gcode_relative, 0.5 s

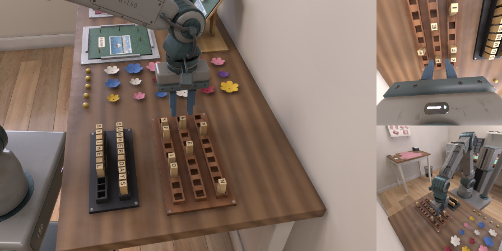R 488 139 80, 0 0 -100, -98 -19 0, 28. Camera 495 -490 611, 1 73 -68, 100 1 3

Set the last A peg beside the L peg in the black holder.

G91 G1 X2.0 Y1.2 Z-32.1
